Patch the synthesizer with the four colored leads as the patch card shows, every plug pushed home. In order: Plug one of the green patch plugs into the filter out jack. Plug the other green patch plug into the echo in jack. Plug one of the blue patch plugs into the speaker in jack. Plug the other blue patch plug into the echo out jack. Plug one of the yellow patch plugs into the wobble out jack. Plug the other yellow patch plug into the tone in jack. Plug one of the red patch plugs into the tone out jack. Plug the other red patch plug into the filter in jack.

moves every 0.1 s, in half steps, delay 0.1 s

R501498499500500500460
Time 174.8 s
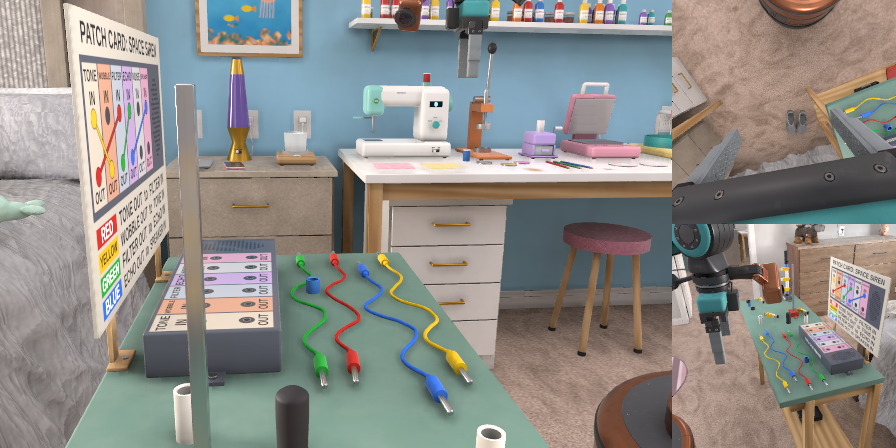C514 R561499538500600500494500400110

R497504483500492503460
R486516459500480508460
R474530426500466511460
R462542395499458516463
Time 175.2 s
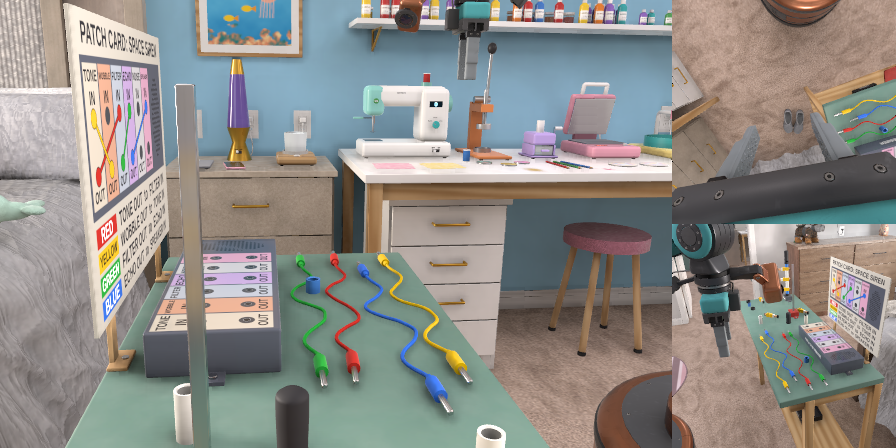C514 R560500535498600500500500400054

R452550374499452516500
R444556361496450516500
R443558354495450514500
R440558352493450516500
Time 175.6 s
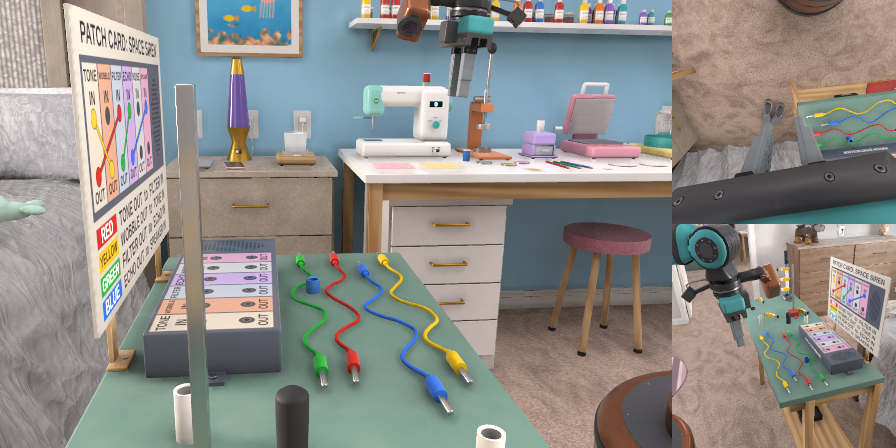C514 R552508516491600498525500403027

R440560349492452514500
R440558349492452514500
R440560349490452513500
R438558350490452513500
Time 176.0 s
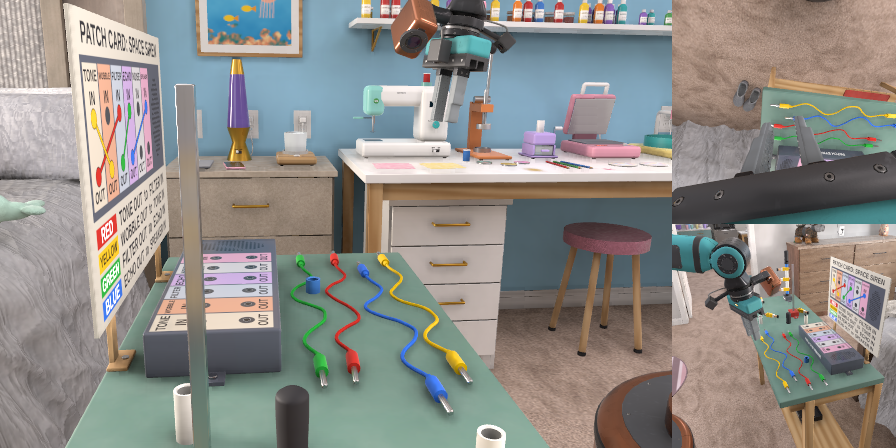C514 R542518493485598492550500413027

R438558350489452512500
R435558350489452512500
R435558350488452510500
R435558350486452512500
